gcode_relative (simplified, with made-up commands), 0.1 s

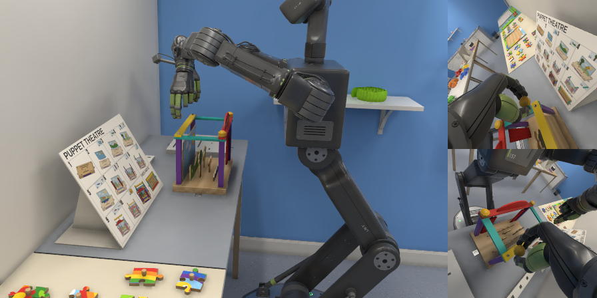R 460 -253 1081, 0 0 -100, -50 87 0, 21, tips 15 29 124, 24 65 126, 6 65 125, -10 42 60, -21 40 54. L 461 12 1081, 0 0 -100, 5 -100 0, 20, tips 16 -31 124, 23 -65 125, 7 -66 125, -10 -43 56, -22 -42 51. Base. Camera 165 1316 1413, 10 -94 -32, -99 -11 2

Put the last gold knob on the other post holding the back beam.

T1 G91 G1 X0.1 Y-0.3 Z-0.2 A0.0 B0.0 C0.0 S5.6
T2 G91 G1 X0.0 Y0.0 Z0.0 A0.0 B0.0 C0.0 S4.0
